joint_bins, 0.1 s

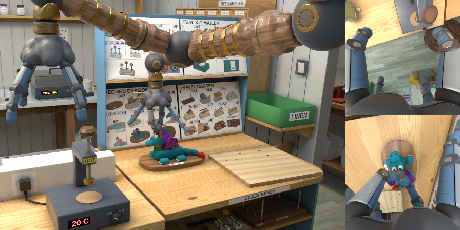R joints 29 85 -109 75 87 -75 128, 791 -200 1024, -1 -9 -100, 15 -99 8, 3, tips 0 -12 178, 136 0 166, 0 11 179, -138 0 164. L joints -24 76 70 98 -78 -112 20, 676 449 1257, 0 0 -100, 0 -100 0, 195, tips 0 110 179, 110 0 179, 0 -110 179, -110 0 179. Torso joints 519. Base. Camera -66 1056 1490, 51 -82 -26, -84 -54 4

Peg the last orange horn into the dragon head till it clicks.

128 128 128 128 128 128 128 0 128 134 124 127 128 130 128 120 122 130 128 130 128 128 128 128 128 128 128 255 128 128 128 128 128 128 128 128 128 128 128 128 128 128 128 128
